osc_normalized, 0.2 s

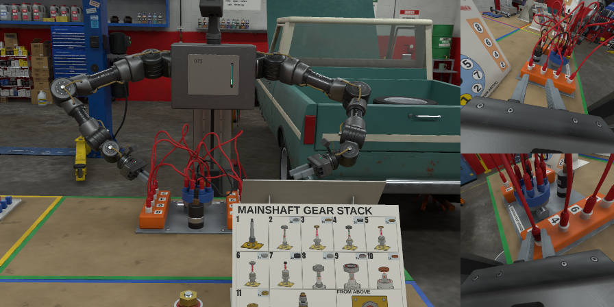R 377 -231 98, 31 80 -51, 93 -36 0, 15. L 526 291 185, 15 -94 -32, -99 -15 0, 34. Base. Camera 2130 -23 697, -96 5 -26, 4 100 2

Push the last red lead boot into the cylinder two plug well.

[0.000, 0.000, 0.013, 0.002, 0.014, 0.001, 0.45, 0.000, 0.000, 0.000, 0.000, 0.000, 0.000, 0.38, 0.000, 0.000, 0.000]
